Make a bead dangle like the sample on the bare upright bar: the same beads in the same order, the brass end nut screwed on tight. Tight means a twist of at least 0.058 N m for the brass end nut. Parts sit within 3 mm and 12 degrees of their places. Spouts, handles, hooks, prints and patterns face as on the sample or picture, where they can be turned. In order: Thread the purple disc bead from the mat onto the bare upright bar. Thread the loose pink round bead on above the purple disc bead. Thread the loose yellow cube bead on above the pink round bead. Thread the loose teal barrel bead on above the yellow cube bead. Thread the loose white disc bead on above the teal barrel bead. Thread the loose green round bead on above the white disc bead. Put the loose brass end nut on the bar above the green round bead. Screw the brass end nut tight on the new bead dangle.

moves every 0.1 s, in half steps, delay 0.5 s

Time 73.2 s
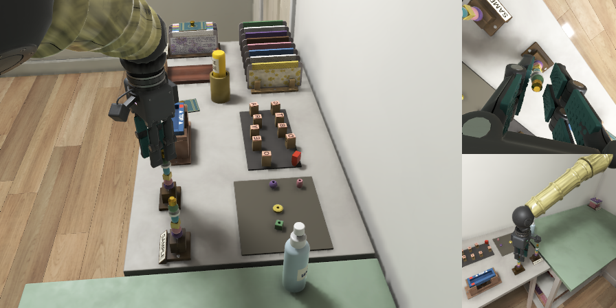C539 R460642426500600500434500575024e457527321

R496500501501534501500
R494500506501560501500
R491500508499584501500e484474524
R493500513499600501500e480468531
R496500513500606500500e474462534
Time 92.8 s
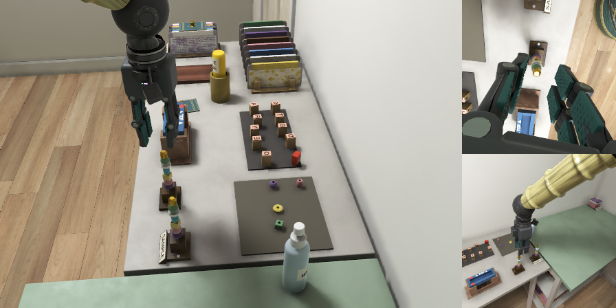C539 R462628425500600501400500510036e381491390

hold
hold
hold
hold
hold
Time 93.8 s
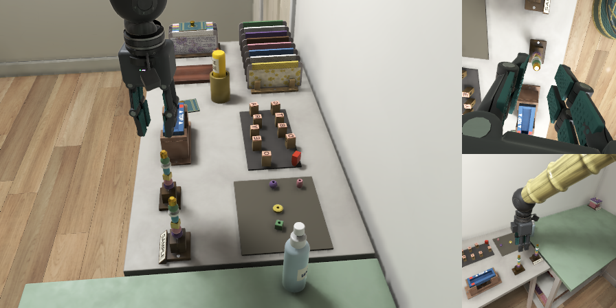C539 R462624425500600500400500510036e379489388

done
